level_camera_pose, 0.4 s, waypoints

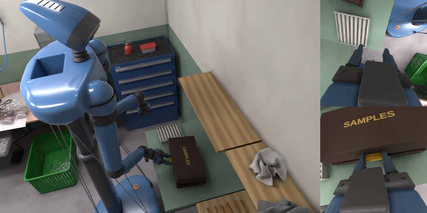R -65 1383 1010, 76 64 10, 13 0 -99, 50. L -207 1252 1291, 16 98 -10, -96 13 -23, 60. Base. Camera 1463, -6 66 75, 100 9 0
R484846502576564510513500401050 L448813573516598490404513477060 B500500500

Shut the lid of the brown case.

R483847503575566510513500401046
